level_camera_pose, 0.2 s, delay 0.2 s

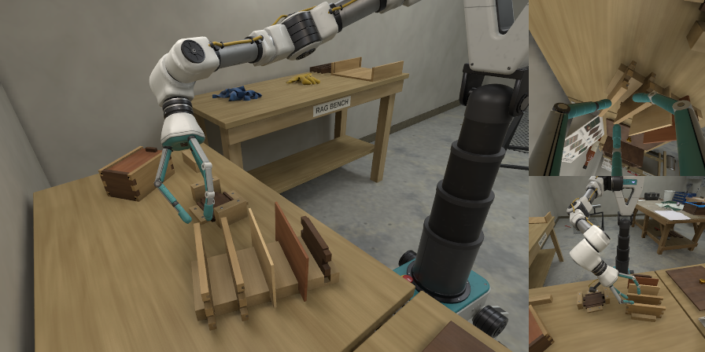R -149 335 461, 17 76 -62, 96 0 27, 50, tips 0 -18 200, 33 19 200, -33 19 200. Base. Camera 1266, -3 49 87, 100 6 0
R463584365517576438596500527050t500500500i500500500m500500500 B500500500

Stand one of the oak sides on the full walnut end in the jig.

R464598360517577438596500527050
